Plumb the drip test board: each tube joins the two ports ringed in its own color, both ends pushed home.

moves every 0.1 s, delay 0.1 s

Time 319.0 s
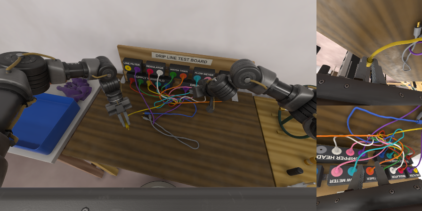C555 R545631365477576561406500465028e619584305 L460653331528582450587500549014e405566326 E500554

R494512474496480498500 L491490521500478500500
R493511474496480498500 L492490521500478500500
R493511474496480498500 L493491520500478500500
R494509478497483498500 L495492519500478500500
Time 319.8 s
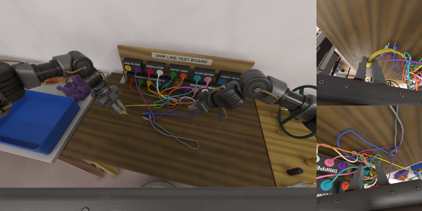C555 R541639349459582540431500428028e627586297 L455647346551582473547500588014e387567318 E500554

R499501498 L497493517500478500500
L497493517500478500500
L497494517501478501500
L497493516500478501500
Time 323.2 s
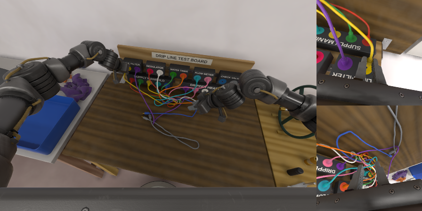C555 R541639348458582539432500427028e626586297 L451640414513582556402500522014e406573325 E500554

L501500505
L502500508
L502500508
L501500509
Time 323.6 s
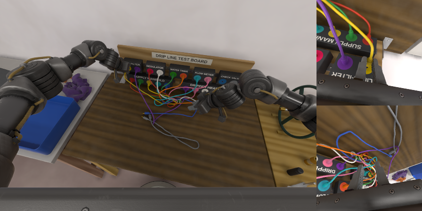C555 R541639348458582539432500427028e627586297 L452640416513582556402500522014e408573325 E500554

L501499509
L501499509
R500501502
hold
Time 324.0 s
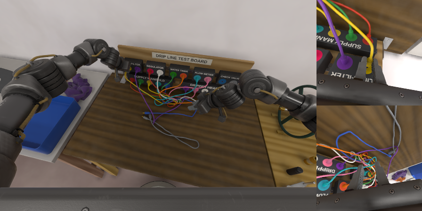C554 R541638349458582539432501427028e627586298 L452640418513583554403500523014e413573328 E500554

hold
hold
L499498502
L498498497
L497499495
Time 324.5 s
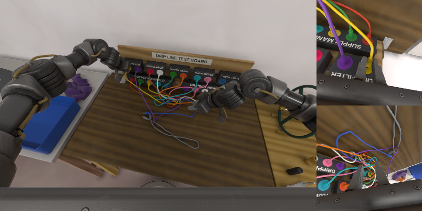C554 R541638349458582539432500427028e627586298 L452640418513583555403500522014e412572327 E500554

hold
L499498500
L501499504
L502500508
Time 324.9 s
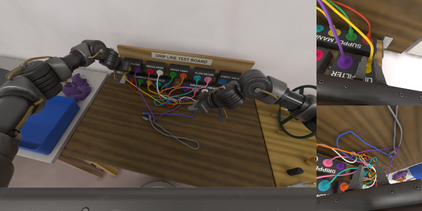C555 R541639348458582539432500427028e627586297 L451640416513582556402500522014e409573326 E500554

L502500510
L500499508
hold
hold
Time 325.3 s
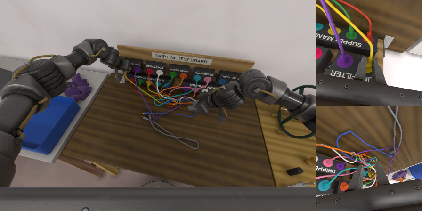C555 R541639348458582539432500427028e626586297 L452640418513582555403501522014e412572327 E500554

hold
L500499507
L501500511502499500500
L503500514503499500500
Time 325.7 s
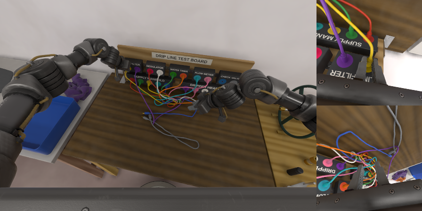C554 R541639348458582539432500427028e627586298 L452640419513582555403500523014e414572328 E500554

L503500516
L503500516
L502500513503500500500
hold
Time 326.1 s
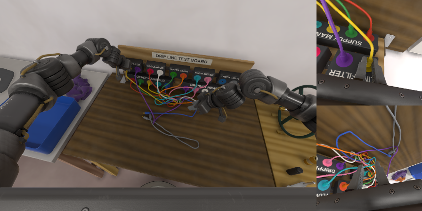C554 R541638349458582540432501427028e627586299 L453640421513582555403500523014e417572329 E500554

L502499512
R501502503
L502499508
R500502503 L500499502
L499499498e482501496
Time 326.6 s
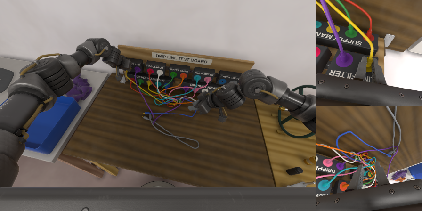C554 R541638348458582539432501427028e627586298 L453640421512582556403500522014e417572328 E500554

hold
hold
hold
L499499499
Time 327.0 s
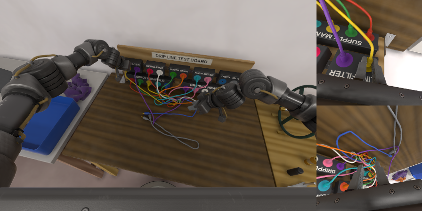C555 R541639348458582539432500427028e627586297 L452640420513581557402500522014e413572327 E500554

R499501499500499500500 L499499499501500500514
R494506492499497499500
R488514482498493497500 L499498498
R481525470496489495500 L500492494
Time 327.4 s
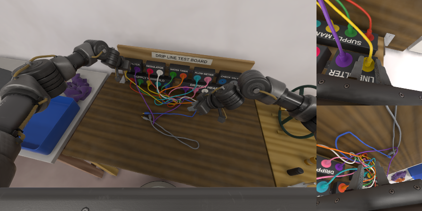C555 R540640347458583538434500425028e626587297 L452640420513580558402500522028e412572326 E500554

R476534462495486494500 L499485487
R473538458495485493500 L495479476
R473537459496485493500 L492477466
R476534466496487494500e475517507 L491480464
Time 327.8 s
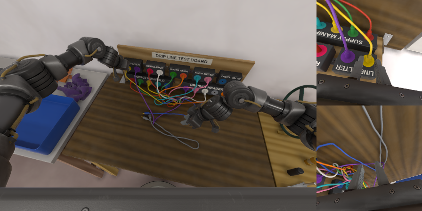C555 R529655331459588523451500413028e617595300 L450633411513580558402499522028e401571323 E500554

R481529476497491495500 L493485469
R489523489499495497500 L496491478
R494518497 L498494486
R498510501 L499497493
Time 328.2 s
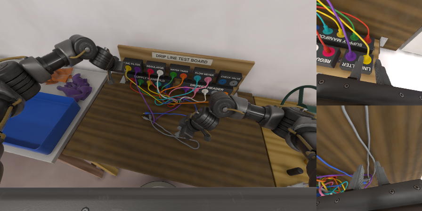C555 R524664325462591518458500409028e612600302 L449629403513580558402500522028e394570321 E500554

hold
hold
L500500499
hold
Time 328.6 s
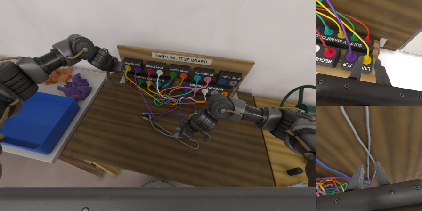C555 R523665325462591518458500409028e611601301 L448628401513580558402500522028e393570320 E500554

hold
R496509501500500500497
R491519502500500500497
R489528502
R492529503
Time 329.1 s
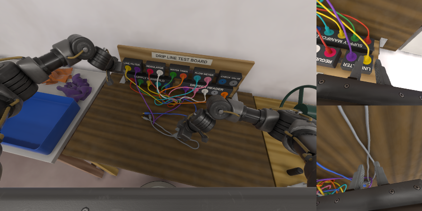C555 R521670325462591518458500409025e608605300 L448628401513580558402500522028e392570320 E500554

R496525501
R499518500
R500509500
hold
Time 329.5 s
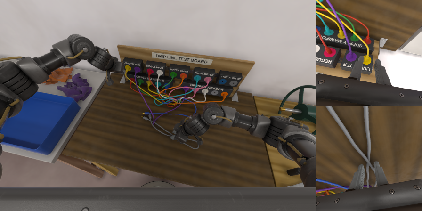C555 R520679326462591518458500409025e606609297 L448628401513580558402500522028e392570320 E500554

hold
R500500500500500500494
hold
hold
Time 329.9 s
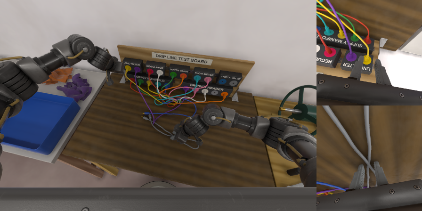C555 R520679326462591518458500409025e607609297 L448628401513580558402500522028e393570320 E500554

hold
R500500500500500500494
hold
R500499500500500500496
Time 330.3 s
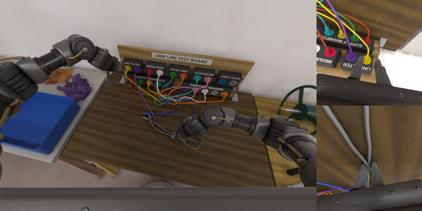C555 R520679326462591518458500409013e607609297 L448628401513580558402500522028e393570320 E500554

hold
R500500500500500500497
hold
hold
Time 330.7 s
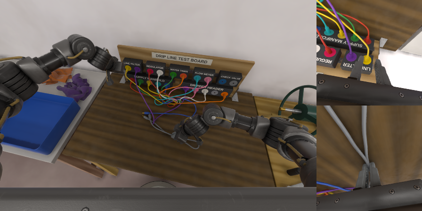C555 R520679326462591518458500409006e607609297 L448628401513580558402500522028e393570320 E500554

hold
R499500499500500500497
R500499499500500500504
R502493499
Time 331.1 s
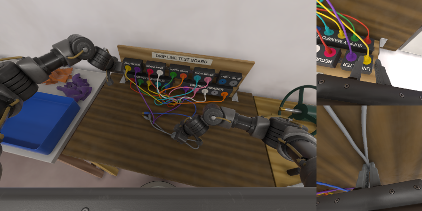C555 R520679326462591518458500409006e607609297 L448628401513580558402500522028e393570320 E500554

R505486498
R517483494
R533488487
R546494483
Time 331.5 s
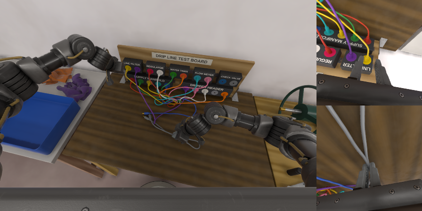C555 R524675324462591518458500409006e613606295 L448628401513580558402500522028e393570320 E500554

R550499481
R550502481e544484468
R550502481
R549503481
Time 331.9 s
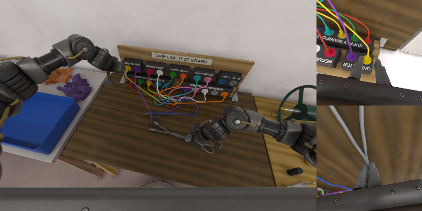C555 R542674317462591518458500409006e629600283 L448628401513580558402500522028e392570320 E500554

R549503481
R543504483
R536505486
R523507491
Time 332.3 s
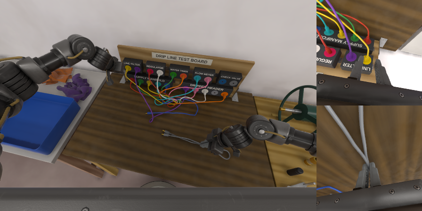C555 R560676310462591518458500409006e641594270 L448628401513580558402500522028e392570320 E500554

R513508495
R505507498
hold
hold
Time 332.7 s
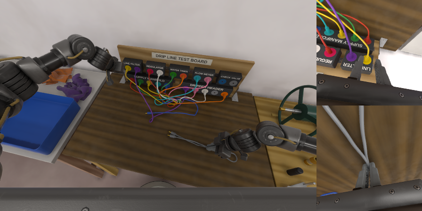C555 R565678308462591518458500409006e643593267 L448628401513580558402500522028e393570320 E500554

hold
R499500500500500500523
R499500500
hold
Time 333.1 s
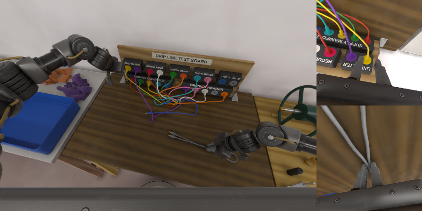C555 R565678308462591518458500409018e643593267 L448628401513580558402500522028e392570320 E500554

hold
R500497500
R500487500
R498474501
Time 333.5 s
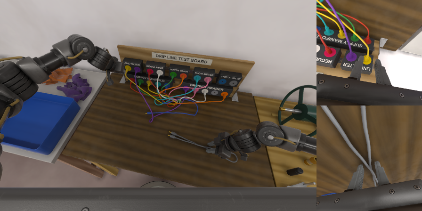C555 R565677308462591518458500409029e643592267 L448628401513580558402500522028e392570320 E500554

R493461504500501501500
R483457508501501502500
R468467515502502504500
R455481520502503505500e478512532
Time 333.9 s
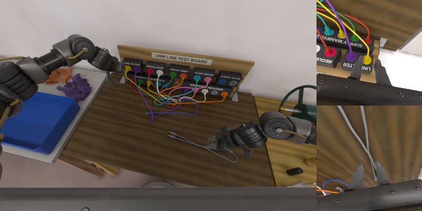C555 R561663310461590519457501410029e644588270 L448628401513580558402500522028e392570320 E500554

R447493524502504506500e471520534
R446497525503504506500e468522531
R446500524503504507500e465525526
R448501523504504506500e465524523
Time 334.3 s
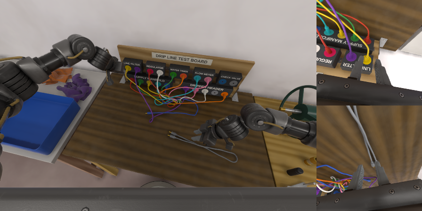C555 R542661319455586524453500412029e634594282 L448628401513580558402500522028e393570320 E500554

R457505519503504505500
R468509514
R482512509501501502500
R492511504
